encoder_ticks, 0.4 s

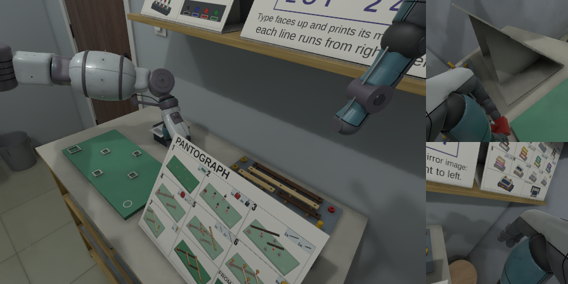R joints 149 38 -81 117 -91 115 -78, 590 -99 522, 0 -1 -100, 87 -50 0, 119, tips 21 -14 152, 30 130 154, 6 130 155. L joints 107 79 -90 100 122 -66 -73, 604 438 94, -1 0 -100, -12 99 0, 13, tips 22 -35 153, 24 -81 155, 8 -56 79. Torso joints 435. Base. Camera 334 -136 609, 48 66 -58, 83 -56 6
3744,2483,1121,3375,1008,3353,1160,119,21,-14,152,30,130,154,6,130,155,3271,2952,1019,3184,3438,1295,1216,13,22,-35,153,24,-81,155,8,-56,79,435,0,0,2048

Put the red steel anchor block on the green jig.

3744,2483,1120,3375,1007,3354,1160,119,21,-14,152,30,130,154,6,130,155,3226,3076,1034,3187,3472,1279,1139,0,23,-44,151,25,-71,153,8,-55,79,435,0,0,2048
